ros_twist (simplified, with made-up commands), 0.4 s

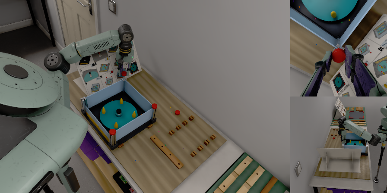R 715 6 192, -1 0 -100, -26 97 0, 28. Base. Camera -76 -486 1023, 62 27 -74, 49 -87 9

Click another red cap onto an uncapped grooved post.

twist: {linear: {x: 0.000, y: 0.000, z: -0.043}, angular: {x: 0.00, y: 0.00, z: 0.00}}
gripper: {position: 0.018}
cmd_vel: {linear: {x: 0.000, y: 0.000}, angular: {z: 0.000}}
